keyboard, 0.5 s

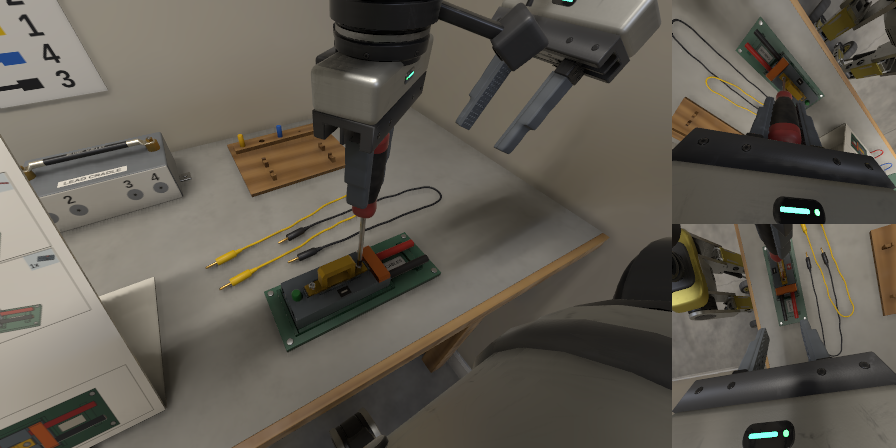R 160 152 279, -42 88 -21, -45 0 89, 44. L 31 183 225, 0 100 0, -49 0 -87, 29. Base. Head -30 47. Camera 374, 0 73 68, 100 0 0

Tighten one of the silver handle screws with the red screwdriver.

L> d1 e63 x29
